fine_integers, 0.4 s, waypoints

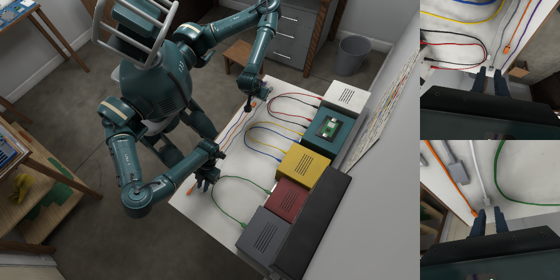R 349 -209 42, 1 -46 -89, 100 3 -1, 20. L 348 248 129, 0 46 -89, -100 -2 -1, 19. Base. Camera 673 -354 982, -39 31 -86, 80 58 -15
34870,-20858,4248,19199,19816,-4794,1963,34823,24798,12940,-19715,19307,4740,1927,0,0,0

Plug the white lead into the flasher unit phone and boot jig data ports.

34541,-20242,1445,19602,19482,-4879,1963,34824,24797,12941,-19714,19308,4739,1927,6,2,2
